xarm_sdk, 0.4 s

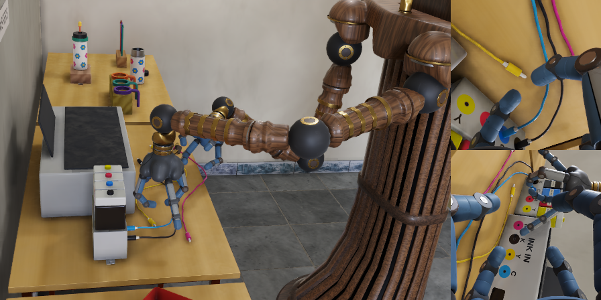R 661 -108 133, 57 77 -28, 68 -26 68, 93, tips 0 -56 178, 56 0 179, 0 56 179, -57 0 179. L 828 95 65, 0 0 -100, -99 -11 0, 25, tips 0 23 163, 146 0 158, 0 -23 163, -146 0 158. Base. Camera 1213 1594 959, -33 -85 -41, -94 32 9
right.set_servo_cartesian([661.2, -107.8, 132.6, 112.0, -42.7, 128.4])
right.set_gripper_position(405)
right.move_thumb(0.0, -56.4, 178.5)
right.move_index(56.4, 0.1, 179.0)
right.move_middle(0.0, 56.4, 178.7)
right.move_ring(-56.7, 0.0, 178.7)
left.set_servo_cartesian([827.9, 94.8, 65.2, 179.8, 0.0, -83.9])
left.set_gripper_position(111)
left.move_thumb(0.0, 22.5, 163.0)
left.move_index(145.9, 0.0, 157.6)
left.move_middle(0.1, -22.6, 163.3)
left.move_ring(-145.7, 0.0, 157.5)
base.move(0.0, 0.0, 0.0)

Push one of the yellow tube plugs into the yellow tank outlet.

right.set_servo_cartesian([661.2, -107.9, 132.6, 112.0, -42.7, 128.4])
right.set_gripper_position(320)
right.move_thumb(0.0, -45.5, 178.5)
right.move_index(44.6, 0.1, 178.9)
right.move_middle(0.0, 45.1, 178.7)
right.move_ring(-45.4, 0.0, 178.7)
left.set_servo_cartesian([834.8, 96.7, 47.2, 181.7, 0.1, -82.9])
left.set_gripper_position(112)
left.move_thumb(0.0, 22.0, 163.1)
left.move_index(145.8, 0.0, 157.7)
left.move_middle(0.2, -22.7, 163.2)
left.move_ring(-145.5, 0.0, 157.7)
base.move(0.2, 0.1, 0.0)
